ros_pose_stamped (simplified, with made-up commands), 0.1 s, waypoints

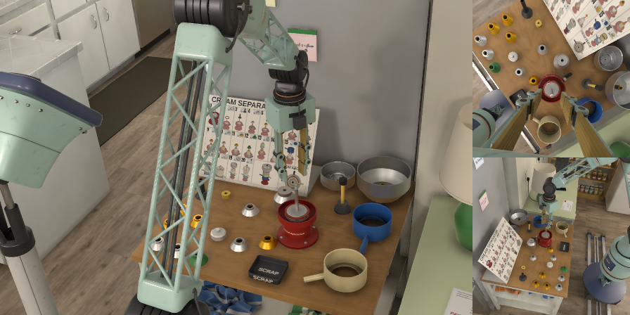R 644 -339 987, 1 0 -100, 38 -93 1, 52. Base. Camera -825 -172 1992, 84 0 -54, -6 -100 -8
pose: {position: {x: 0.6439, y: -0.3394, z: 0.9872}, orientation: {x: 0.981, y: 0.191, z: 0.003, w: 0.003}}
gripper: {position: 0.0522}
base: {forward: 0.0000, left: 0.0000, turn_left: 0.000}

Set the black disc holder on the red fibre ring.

pose: {position: {x: 0.6929, y: -0.2845, z: 1.0205}, orientation: {x: 0.980, y: 0.198, z: -0.001, w: 0.001}}
gripper: {position: 0.0375}
base: {forward: 0.0001, left: -0.0001, turn_left: 0.000}
